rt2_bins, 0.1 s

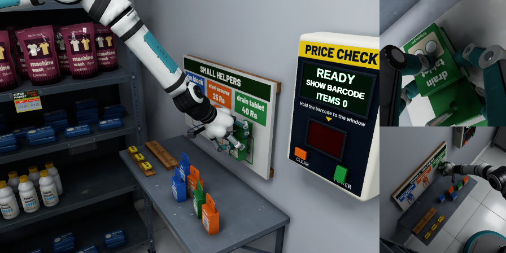R 783 -313 217, 70 -9 -71, 70 -10 71, 38, tips 0 -29 145, 33 -10 147, 16 21 145, -15 21 145, -33 -10 147. Base. Camera 119 -956 663, 54 74 -40, 80 -60 -3

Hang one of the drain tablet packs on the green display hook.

0 128 128 128 128 128 128 218 128 127 129 131 127 130 128 128 128 128 130 128 125 127 130 128 128 128
